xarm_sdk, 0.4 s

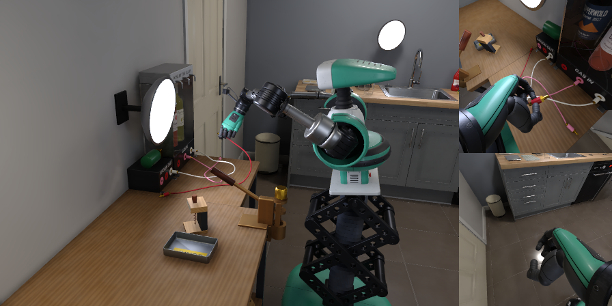R 434 -567 120, 48 -22 -85, -58 -80 -12, 12, tips 17 28 106, 17 66 108, 7 43 74, -10 40 66, -21 39 59. L 567 3 166, 33 -29 -90, -19 -95 24, 1, tips 18 -35 105, 18 -57 108, 7 -45 63, -10 -44 55, -23 -43 50. Base. Camera 58 1524 720, 28 -89 -37, -95 -31 2
right.set_servo_cartesian([434.4, -566.7, 120.0, -172.0, -31.2, -40.1])
right.set_gripper_position(103)
right.move_thumb(17.1, 28.0, 106.2)
right.move_index(17.5, 66.1, 107.5)
right.move_middle(6.5, 43.2, 74.5)
right.move_ring(-9.9, 39.9, 66.1)
right.move_little(-21.2, 39.5, 59.0)
left.set_servo_cartesian([567.0, 3.2, 165.9, 165.2, -21.9, -5.7])
left.set_gripper_position(9)
left.move_thumb(17.8, -35.1, 105.3)
left.move_index(18.5, -57.3, 107.5)
left.move_middle(6.6, -45.0, 62.6)
left.move_ring(-10.1, -43.7, 55.2)
left.move_little(-22.5, -42.6, 50.3)
base.move(0.0, 0.0, 0.0)

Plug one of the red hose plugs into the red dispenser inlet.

right.set_servo_cartesian([434.2, -566.8, 120.3, -172.0, -31.2, -40.2])
right.set_gripper_position(106)
right.move_thumb(17.0, 28.0, 106.2)
right.move_index(17.1, 66.1, 107.4)
right.move_middle(6.5, 43.2, 75.0)
right.move_little(-20.9, 39.5, 59.2)
left.set_servo_cartesian([632.7, 60.0, 92.4, 146.5, -20.6, 12.5])
left.set_gripper_position(2)
left.move_thumb(21.8, -60.2, 88.7)
left.move_index(24.3, -34.2, 89.4)
left.move_middle(6.6, -45.1, 62.1)
left.move_ring(-10.5, -44.2, 54.5)
left.move_little(-21.9, -42.2, 50.8)
base.move(0.0, -0.1, 0.0)
